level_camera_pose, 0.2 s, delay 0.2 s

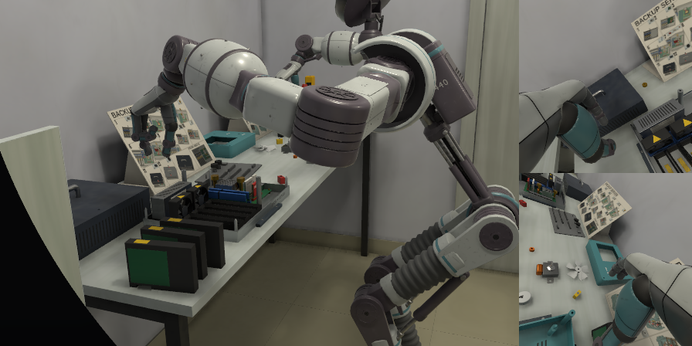R 105 373 2298, 0 100 -1, -88 -1 -48, 119, tips 22 -24 145, 30 140 145, 6 145 143. L -263 312 1264, 0 100 0, 92 0 -38, 16, tips 21 -32 153, 23 -84 155, 9 -54 93. Base. Camera 1325, -1 29 96, 100 4 0
R526593825500600499412499452119t500500500i500500500m500500500 L434578566500600500592500462016t500500500i500500500m500500500 B500500500

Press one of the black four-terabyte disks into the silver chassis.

R527598840500600500430500428119t500491495i500508496m500504498 L434578566500600500592500462017t500499500i501501499
